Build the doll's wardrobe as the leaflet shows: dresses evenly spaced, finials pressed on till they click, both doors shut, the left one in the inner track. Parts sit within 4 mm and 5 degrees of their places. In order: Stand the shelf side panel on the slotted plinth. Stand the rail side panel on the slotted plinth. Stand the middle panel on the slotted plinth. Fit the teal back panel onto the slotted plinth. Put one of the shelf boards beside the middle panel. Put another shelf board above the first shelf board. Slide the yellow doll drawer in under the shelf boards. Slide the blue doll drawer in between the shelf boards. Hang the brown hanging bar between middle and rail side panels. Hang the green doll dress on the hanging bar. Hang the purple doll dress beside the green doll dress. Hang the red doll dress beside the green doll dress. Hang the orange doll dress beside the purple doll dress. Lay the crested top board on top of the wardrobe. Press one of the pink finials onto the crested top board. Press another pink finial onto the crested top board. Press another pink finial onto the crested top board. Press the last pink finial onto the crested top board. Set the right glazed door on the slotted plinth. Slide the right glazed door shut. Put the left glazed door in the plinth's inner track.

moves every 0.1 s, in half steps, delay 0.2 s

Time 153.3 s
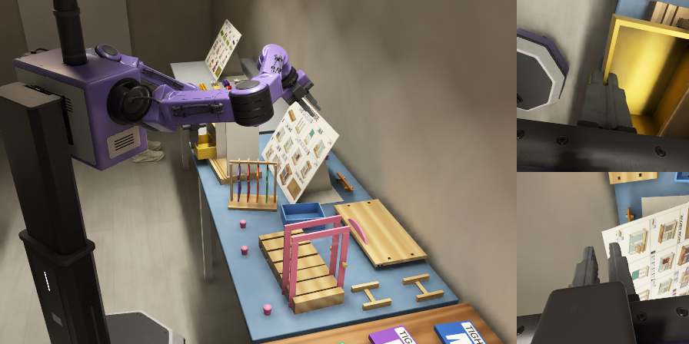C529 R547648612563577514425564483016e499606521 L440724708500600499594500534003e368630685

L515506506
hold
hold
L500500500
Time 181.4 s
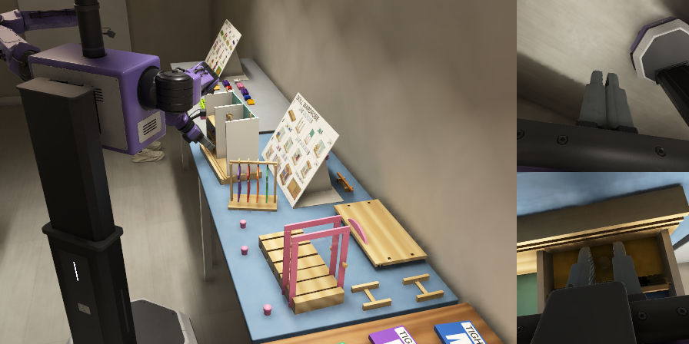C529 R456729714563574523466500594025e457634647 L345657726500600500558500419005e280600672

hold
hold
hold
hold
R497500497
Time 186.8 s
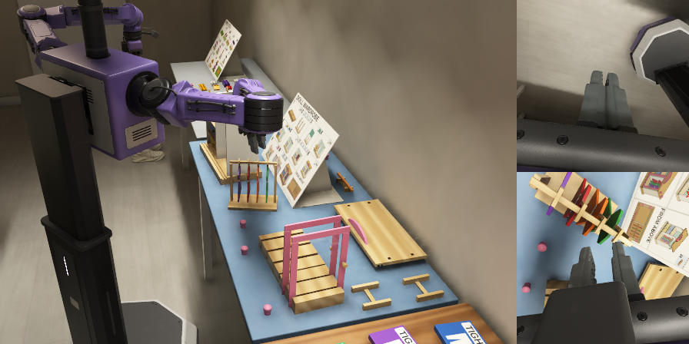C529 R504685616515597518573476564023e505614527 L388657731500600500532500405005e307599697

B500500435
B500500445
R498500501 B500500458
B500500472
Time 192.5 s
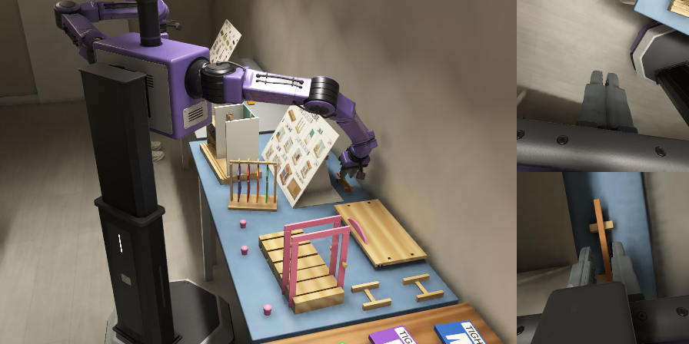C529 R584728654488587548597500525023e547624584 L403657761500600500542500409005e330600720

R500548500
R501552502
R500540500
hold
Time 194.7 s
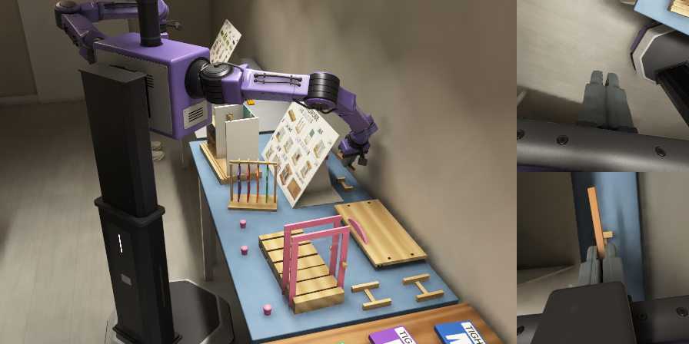C529 R584714658489588546594494533007e546620580 L403657761500600500542500409005e330600720

R480322534489462472500
R475322532486458471500
R468324530483454470500e492460496
R458326527481448468500
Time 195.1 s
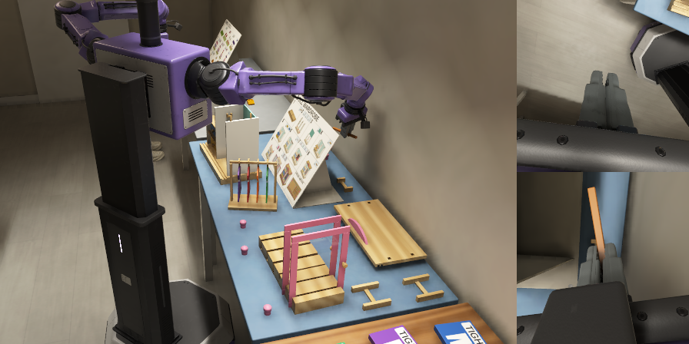C529 R581687663494592540585483551007e544612573 L403657761500600500542500409005e330600720

R447330524478442467500
R429342522476436466500
R415358516471430465500
R401382512467426465500
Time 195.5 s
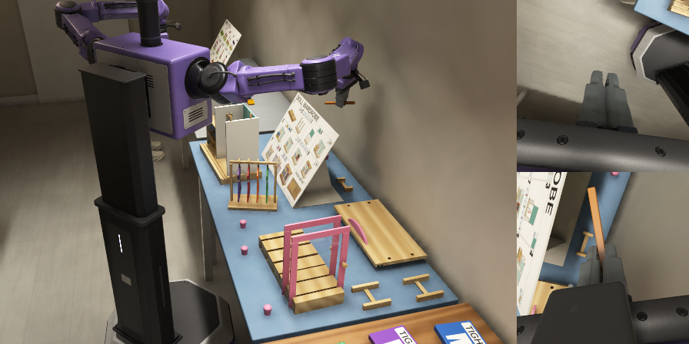C529 R574661667501595530564476573007e542605573 L403657761500600500542500409005e330600720

R392408511466424467500
R384438512463422470500
R377462512461422473500e483436550
R372482516460422475500e482438561
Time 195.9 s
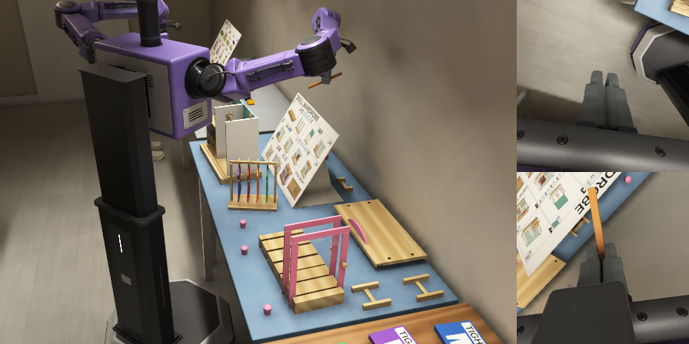C529 R560642669511598517527480594007e540594577 L403657761500600500542500409005e330600720

R371498518458422481500e481440574
R370514521456422483500
R370524523455424486500
R369536523454424490500
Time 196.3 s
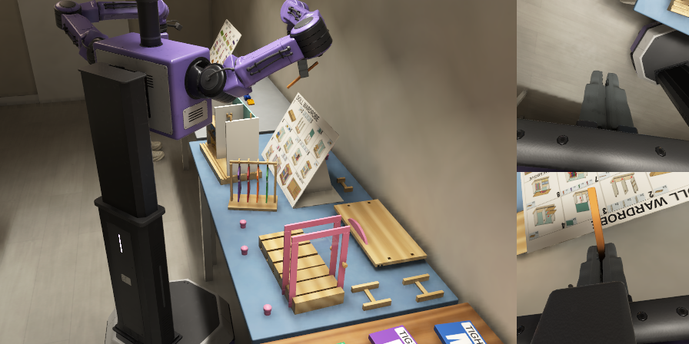C529 R540639672520598502484501599007e537584585 L403657761500600500542500409005e330600720

R370542523451426493500
R375546523450426496500e461472634
R377550524449428498500e454486640
R384552524448428501500e450500641
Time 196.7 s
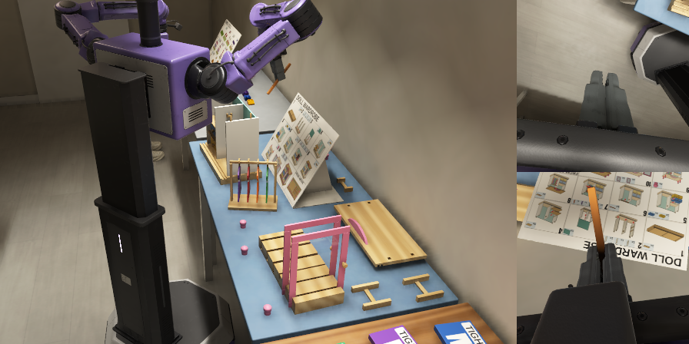C529 R520644675529595488448526581007e532575602 L403657761500600500542500409005e330600720

R388554525445430506500e444512639
R396554522444432508500e442524634
R404554522442434511500e440536628
R413556519441434513500e441548619
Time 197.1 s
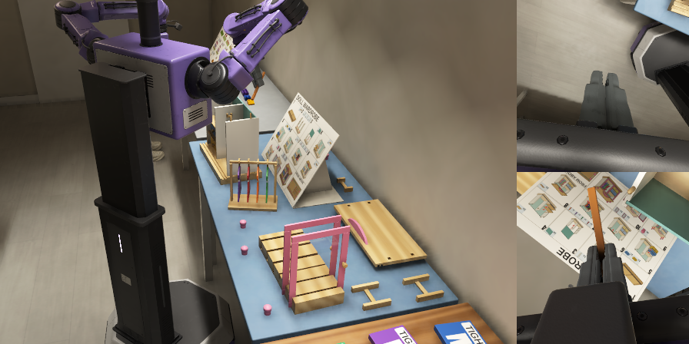C529 R502652678537589474423545545007e524573623 L403657761500600500542500409005e330600720

R424558517442436515500e442558610
R435562513441440518500e447568598
R446564510443444519500
R460564507451454517500
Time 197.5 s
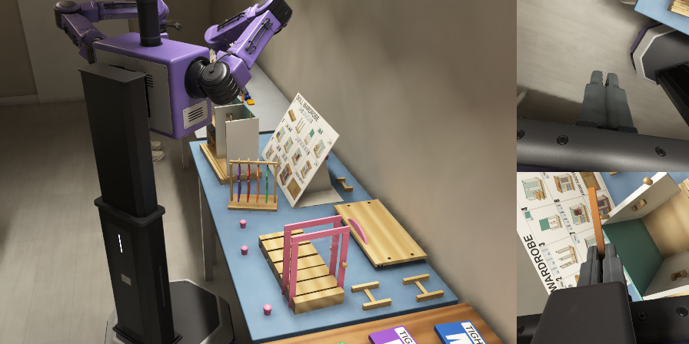C529 R489661681544581460412548500007e514580642 L403657761500600500542500409005e330599720

R472562503461464515500
R484562501476478510500
R494560500487488506500
R497544499
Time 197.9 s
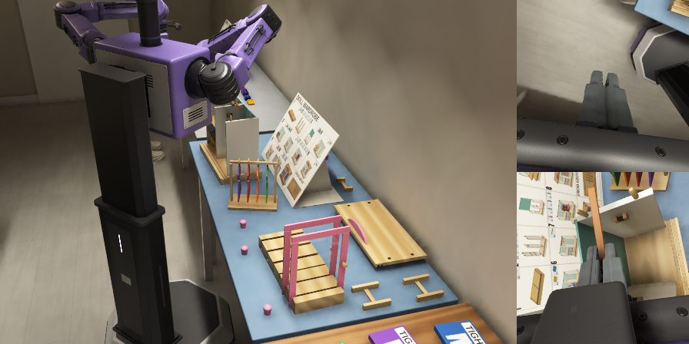C529 R482671682548573451413536467007e507590654 L403657761500600500542500409005e330600720

R500526500498498501500
hold
hold
hold
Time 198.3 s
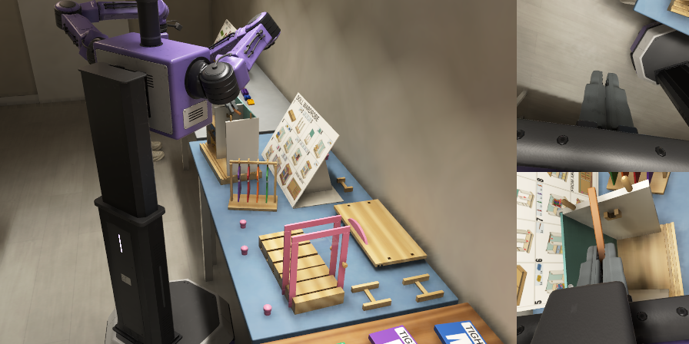C529 R482678682549572450413533463007e506597658 L403657761500600500542500409005e330600720

hold
R502500499502500499500
R504500499503498497500
R502510499
R500520500
R498522507502500499500
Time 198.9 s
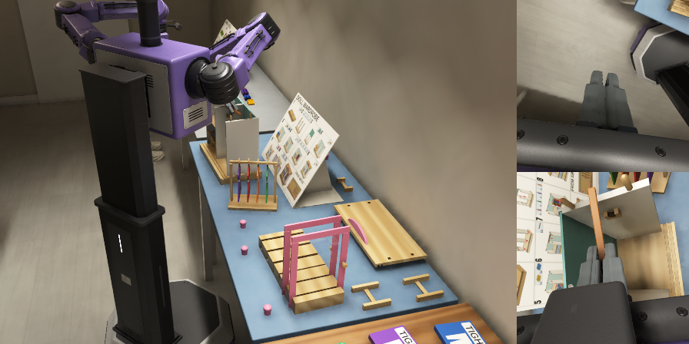C529 R482678682549572450414533462007e506597658 L403657761500600500542500409005e330600720

R496518514
R496512514507500502500
R496514508512500504500
R499516503519500506500
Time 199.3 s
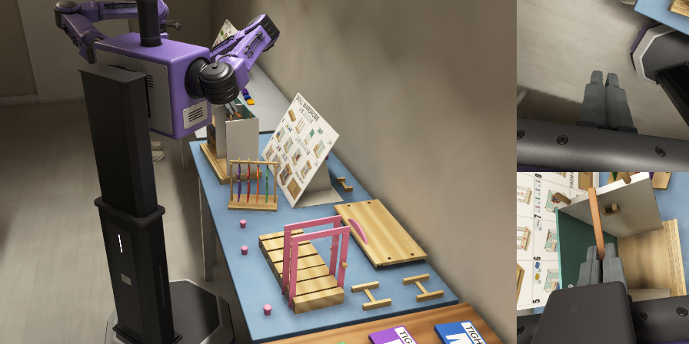C529 R482681683550572451414535462007e506599659 L403657761500600500542500409005e330600720

R500520500522500508500e540516482
R500520500522500508500
R500518500520500508500
R500516500
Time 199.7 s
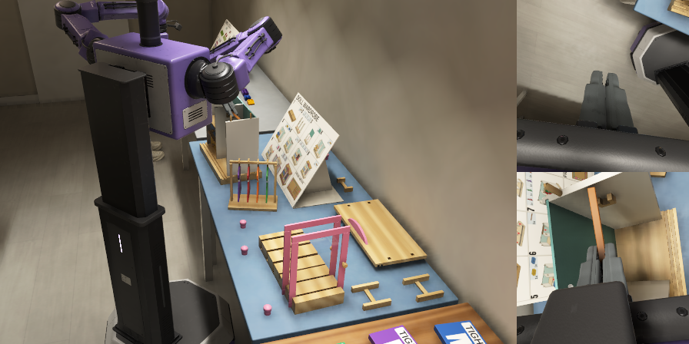C529 R481683684548576457413535465007e509600658 L403657761500600500542500409005e330600720

R500512500
R497510497
R497506497
R497502497498500507500
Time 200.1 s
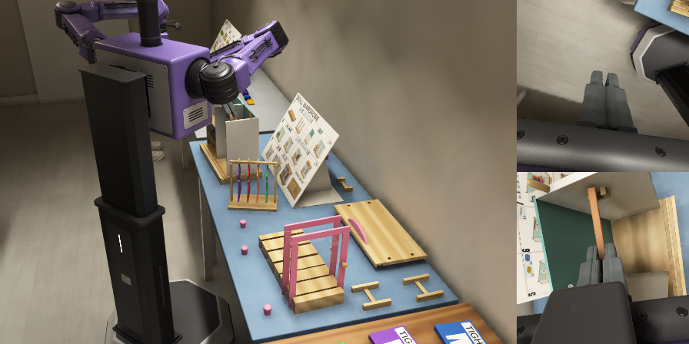C529 R481686684545581464412535468007e513603656 L403657761500600500542500409005e330600720

R497502499496500514500
R497502499491500524500
R497504499489500531500
R497502499489500531500
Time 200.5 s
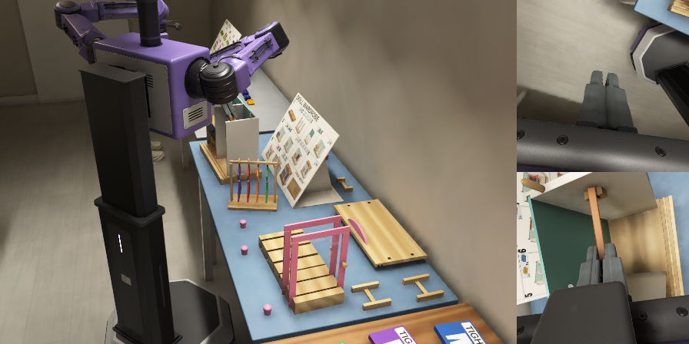C529 R481686684543582463411533468007e514604655 L403657761500600500542500409005e330600720

R500504500491500528500
R500504500491500524500
R500508500492500522500
R500508500494500519500
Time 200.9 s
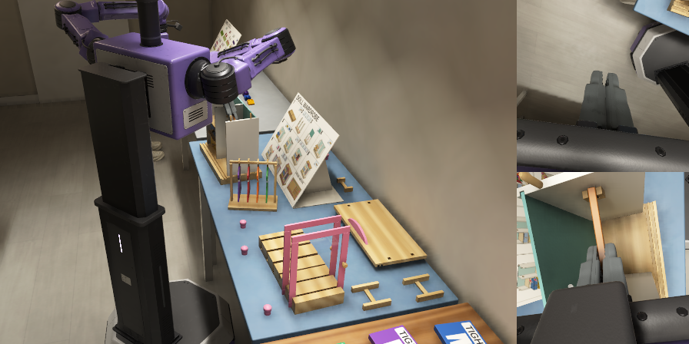C529 R481687684530586459407516467007e519607653 L403657761500600500542500409005e330600720

R502510499496500518500
hold
R502504499498500507500
hold
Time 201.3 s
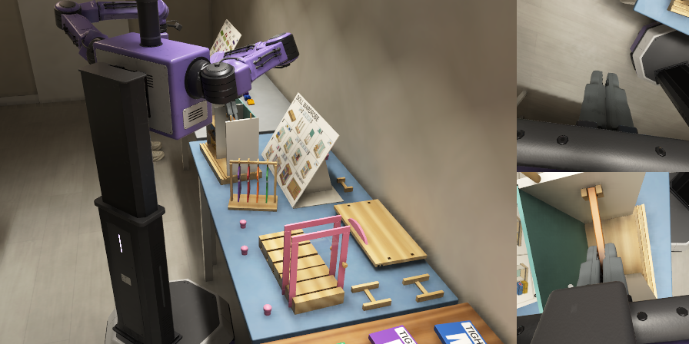C529 R481688684520587455406505466007e522611651 L403657761500600500542500409005e330600720

hold
hold
R500500500500500500510
R500500500500500500507
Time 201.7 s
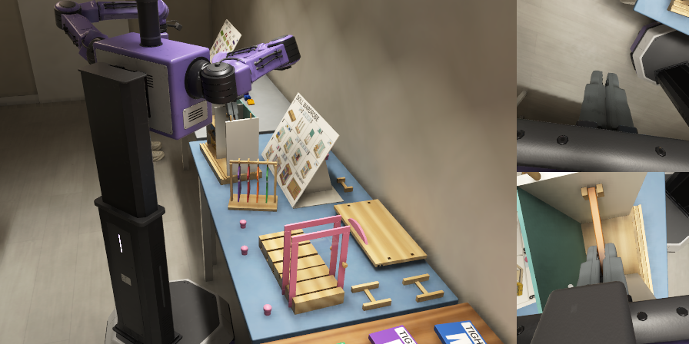C529 R481689684518587454406501466007e523612650 L403657761500600500542500409005e330600720

hold
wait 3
R499480498
R499460498e503482495
R500440500501504497500e501462491
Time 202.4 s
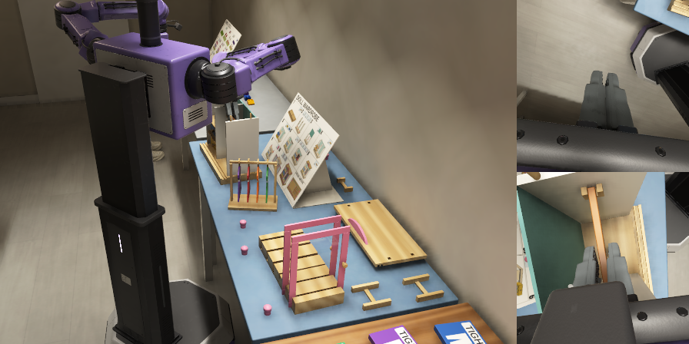C529 R481689684518587454406501466014e523612650 L403657761500600500542500409005e330600720

R500434500503510495500
R500444500507520489500
R502462499511534484506
R506476498515550476500
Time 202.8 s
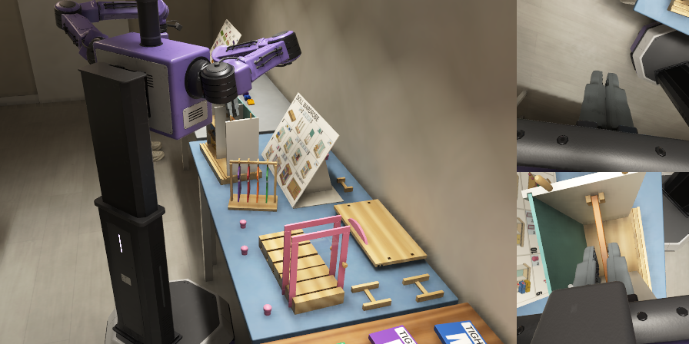C529 R481681684518587455405503468014e523607649 L403657761500600500542500409005e330599720

R512482498520562470500
R520484496521572468500e503454478
R525484494525576466500e507454470
R531486492525576468500
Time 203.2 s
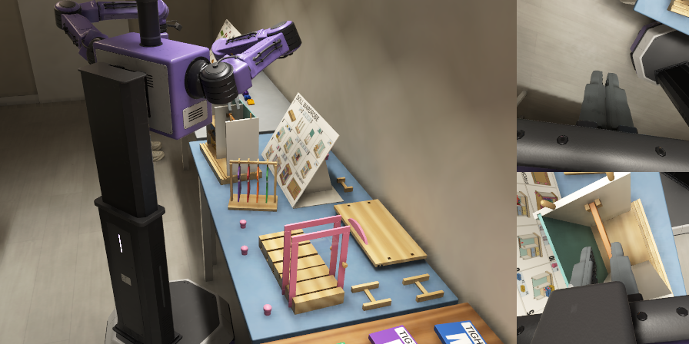C529 R481676684518589457402515490020e523600647 L403657761500600500542500409005e330600720

R537486490525576468500
R542486488523576469500
R546486487522578471500
R548486486523578473500e510458454
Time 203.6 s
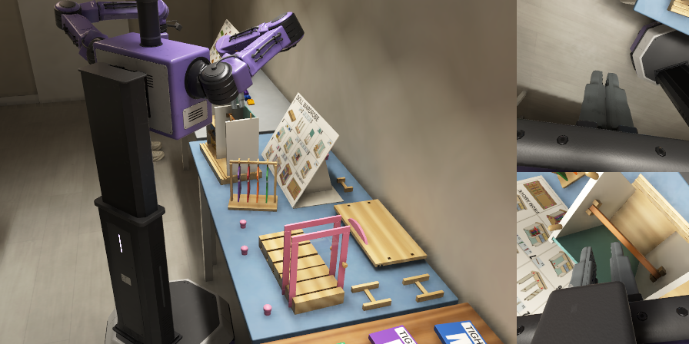C529 R486674683517591462410530532020e524592642 L403657761500600500542500409005e330600720

R548488486523580473500e512462454
R548490486523580473500
R548494486523580473500
R548496486523580475500
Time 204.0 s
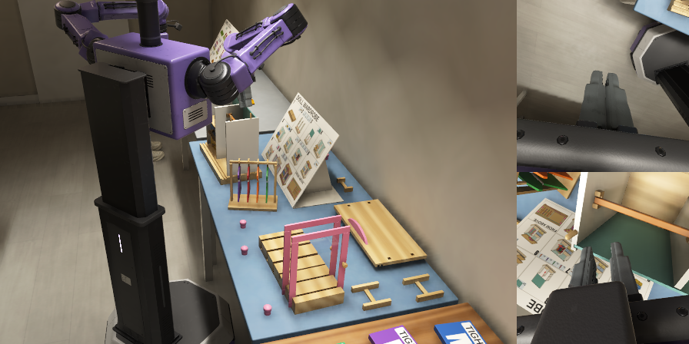C529 R493672681516593467437535569020e526585635 L403657761500600500542500409005e330600720

R546496487524580477500
R544498487522580478500e501472460
R544500487523580480500
R542502488521580480500
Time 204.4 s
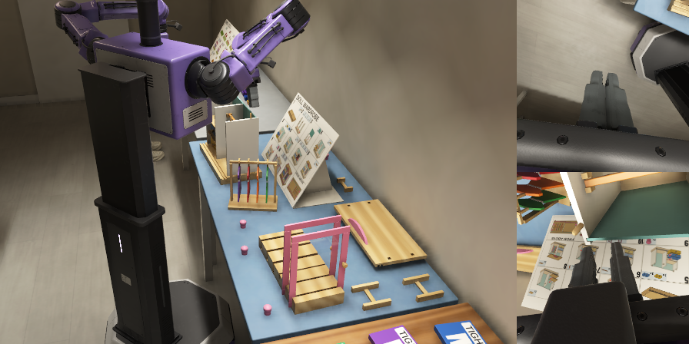C529 R500671679515595473477530593020e526579628 L403657761500600500542500409005e330599720

R540504488521582482500
R539508489521582482500
R537510490522582484500e495480472
R535512490522582484500e494482477
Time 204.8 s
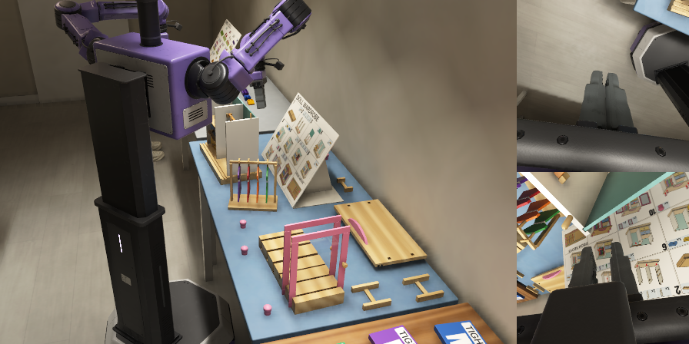C529 R507671677514597478522519596020e526575623 L403657761500600500542500409005e330600720

R535514492521582487500
R533518491521584489500
R533520491521584489500
R533520491521584489500
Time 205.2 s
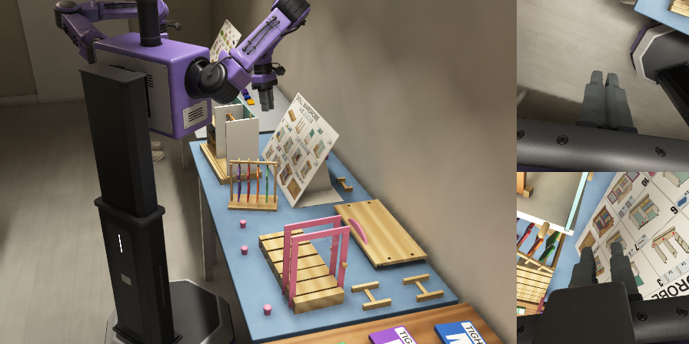C529 R513673676513598483562505578020e525572619 L403657761500600500542500409005e330599720

R533520491520584491500e489484491
R535522490521582493500e490488491
R537522490521584493500e490490491
R540520488520584496500e489488491
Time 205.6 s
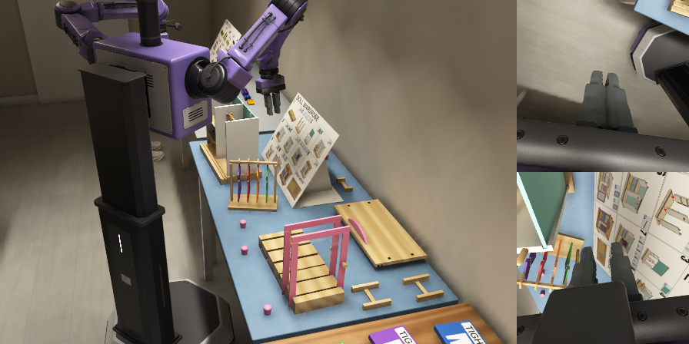C529 R518676675513599489590493542020e523569617 L403657761500600500542500409005e330599720

R544518487520584496500e489488493
R546516487518580498500
R544514487518576498500
R539510489515562499500
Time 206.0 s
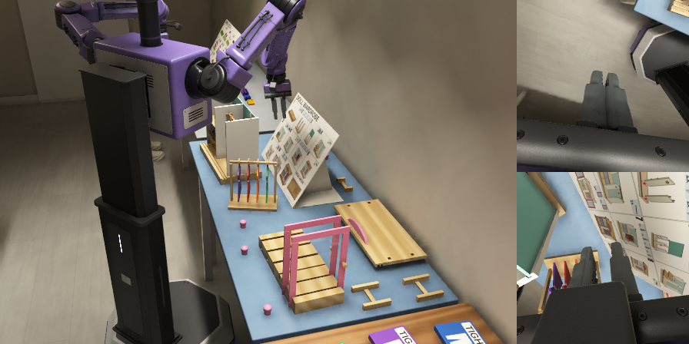C529 R524680673511599494599489497020e522567615 L403657761500600500542500409005e330600720

R529506492512546498500
R520502496506528498500
R509500497504514499500
hold
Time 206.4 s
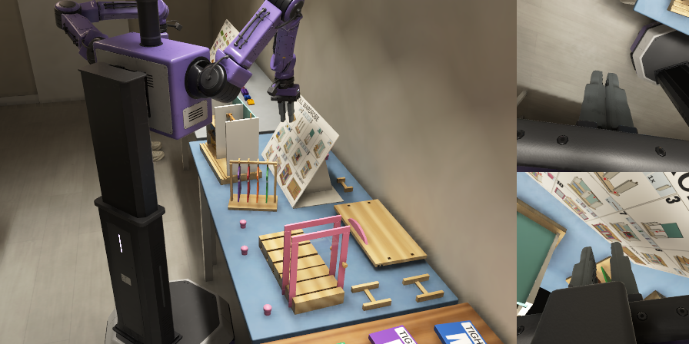C529 R530682672510599499592490461020e520566615 L403657761500600500542500409005e330599720

hold
hold
B499500500
B492500500
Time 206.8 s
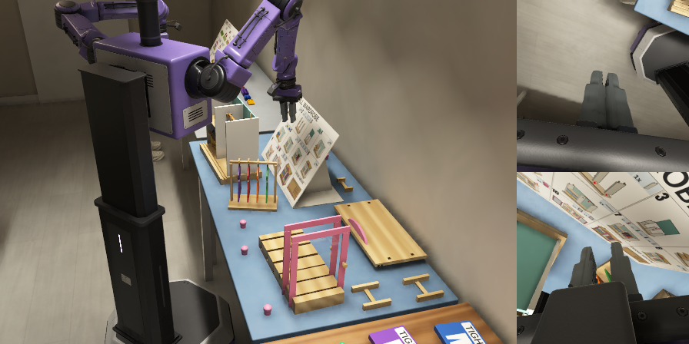C529 R531682671511599500589490455020e520565614 L403657761500600500542500409005e330599720

B479500500
B464500504
B452499510
B443498512
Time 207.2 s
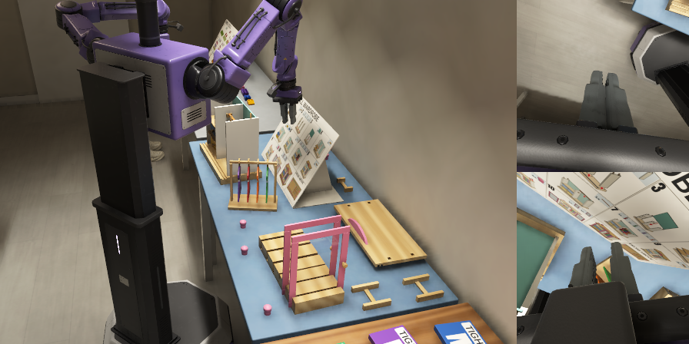C529 R531682667510599499588490454020e518565610 L404657760500600499541500409005e329599719

B438498510
B438498508
B442498505
B451498504
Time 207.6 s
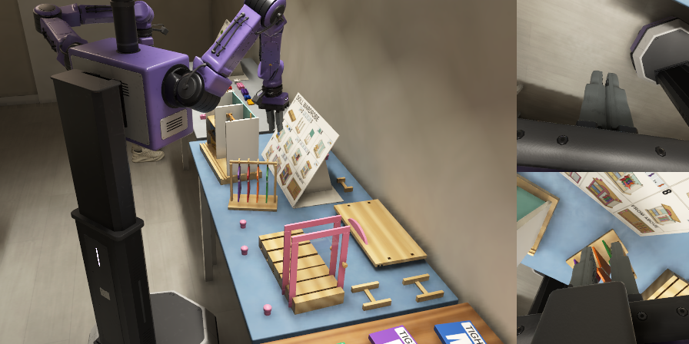C529 R516681649511599500589490455020e505565593 L389657740500600500541500409005e315599701

B463498503
B478498502
hold
hold
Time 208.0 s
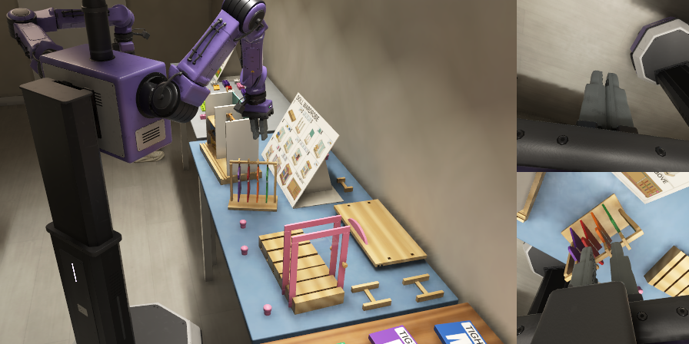C529 R504681633511599500589490455020e493565577 L376656723500600500542500409005e303600683

hold
hold
hold
hold
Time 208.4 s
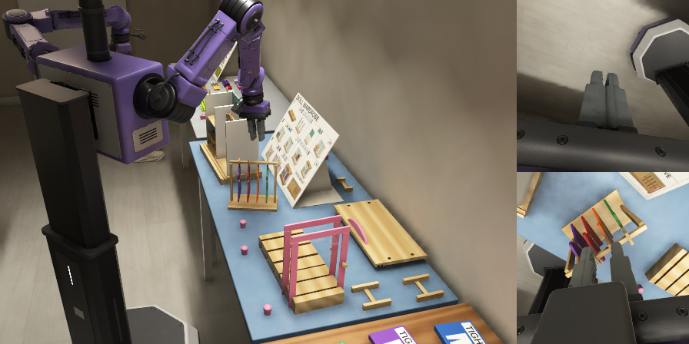C529 R503682633511599500589490456020e492565576 L375657723500600500543500409005e301600681

hold
hold
hold
hold
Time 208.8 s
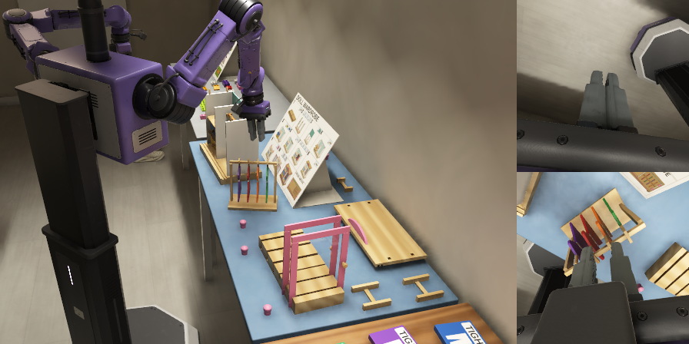C529 R503681632511599500589490456020e492565575 L374657722500600500542500409005e301599681

hold
hold
hold
R506506498499494503500 B500500500
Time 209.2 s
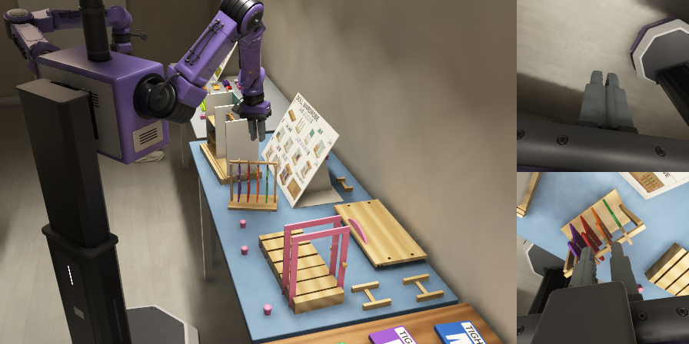C529 R503682632511599500589490455020e492565575 L375657722500600500542500409005e301599681

R511514496499486504500
R520526491498472507500
R530538488499462509500
R535546486498452513500
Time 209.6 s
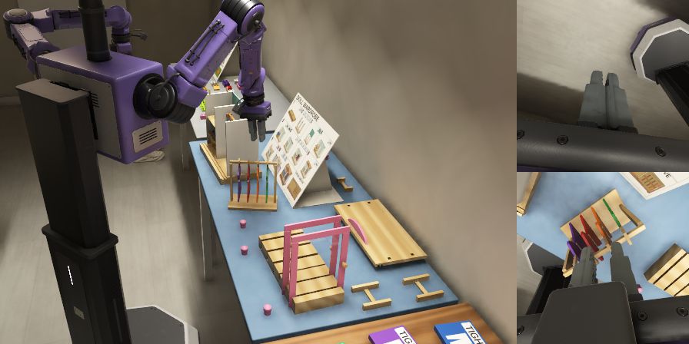C529 R503682632510600500590491458020e493566575 L375657722500600500542500409005e301599681

R537548485498450513500
R532542487499458511500
R523532488499468509500
R512518492499480504500
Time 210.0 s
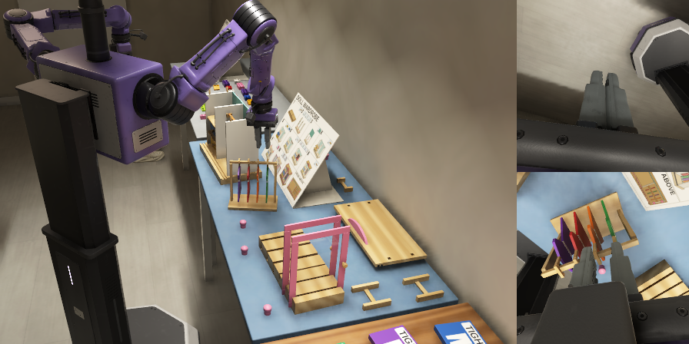C529 R508689630504600500598496479020e501574571 L375657722500600500542500409005e301600681

hold
R502502499
hold
hold
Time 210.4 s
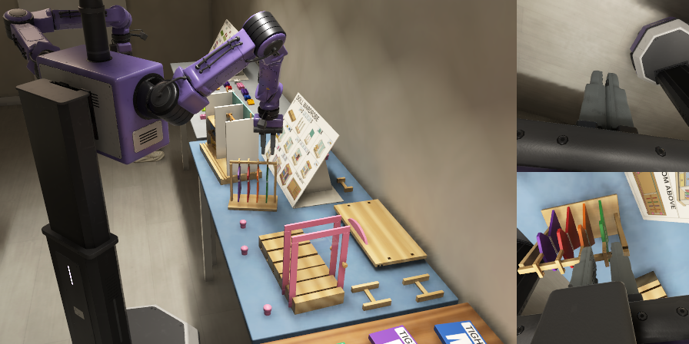C529 R511693629500600500600500493020e506579569 L375657722500600500542500409005e301599681

hold
R500518500e508514506
R498538501
R499554503498502501500
R499556503
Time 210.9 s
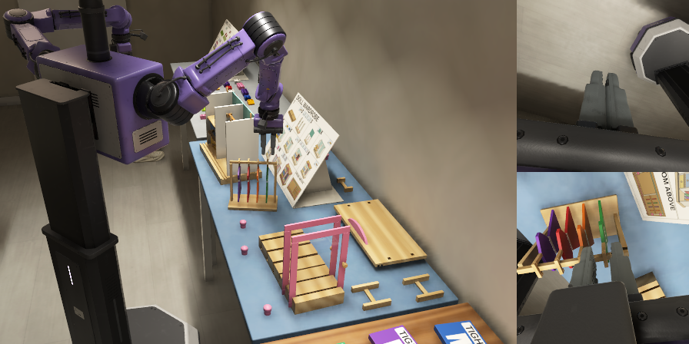C529 R511693629500600500600500494020e506579569 L375657722500600500542500409005e301599681

R499542504
hold
hold
R499502498500500500500
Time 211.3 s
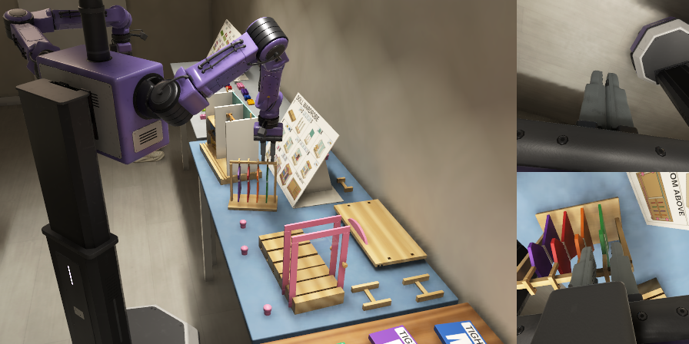C529 R511701629500600499600500493020e507583574 L375657722500600500542500409005e301599681

hold
R502500499501500502480
hold
hold
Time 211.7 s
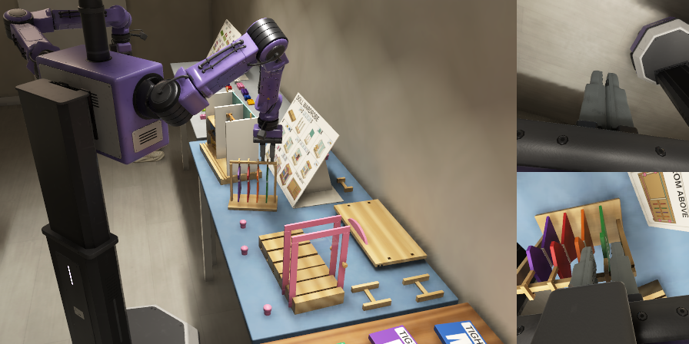C529 R511702629500600499600500493020e508584575 L375657722500600500542500409005e301599681

hold
hold
hold
R500490500
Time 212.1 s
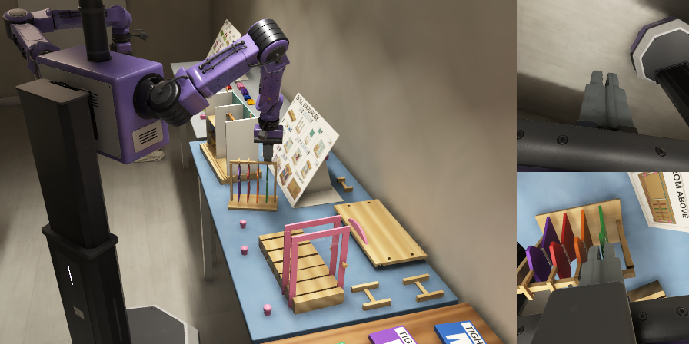C529 R511702629499600499600501493004e508584574 L375657722500600500542500409005e301599681

R499482503
R501482515
R501488529
R505492545
R504492556
